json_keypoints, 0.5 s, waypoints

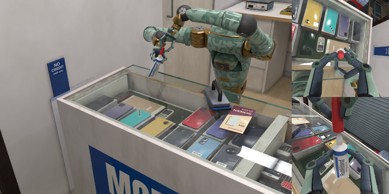R 440 -151 135, 79 54 -30, 61 -70 36, 24, tips 0 -17 96, 0 17 97. L 435 -125 191, 52 -26 -81, 9 -93 36, 11, tips 0 12 96, 0 -10 97. Camera 1450 636 652, -67 -57 -48, -63 77 -4
{"right": {"points": [345.6, -215.7, 170.6, 427.0, -136.0, 127.2, 453.7, -166.7, 142.7], "thumb": [0.0, -17.5, 96.5], "index": [0.0, 17.0, 97.1]}, "left": {"points": [372.2, -93.5, 288.6, 436.3, -139.4, 196.8, 433.7, -110.8, 185.8], "thumb": [0.0, 11.7, 96.3], "index": [0.0, -10.0, 96.9]}}

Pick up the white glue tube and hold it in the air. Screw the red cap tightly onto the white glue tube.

{"right": {"points": [345.5, -215.7, 170.7, 431.4, -141.1, 129.8, 449.2, -161.5, 140.2], "thumb": [0.0, -11.1, 94.8], "index": [0.0, 6.0, 94.0]}, "left": {"points": [373.9, -100.7, 270.6, 437.5, -141.7, 176.9, 435.8, -123.2, 169.8], "thumb": [0.0, 4.3, 93.5], "index": [0.0, 0.8, 92.8]}}
